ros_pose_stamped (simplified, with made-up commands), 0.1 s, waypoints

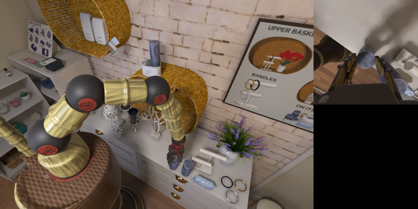R 424 -363 96, 0 0 -100, 62 -79 0, 63. Base. Camera -52 -469 1113, 63 33 -70, 46 -89 0
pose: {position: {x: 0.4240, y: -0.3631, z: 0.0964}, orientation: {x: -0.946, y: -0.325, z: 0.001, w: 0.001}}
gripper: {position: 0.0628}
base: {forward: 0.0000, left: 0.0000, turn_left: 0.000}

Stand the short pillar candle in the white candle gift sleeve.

pose: {position: {x: 0.4241, y: -0.3636, z: 0.0968}, orientation: {x: -0.946, y: -0.324, z: 0.001, w: 0.000}}
gripper: {position: 0.0570}
base: {forward: 0.0000, left: 0.0003, turn_left: 0.000}
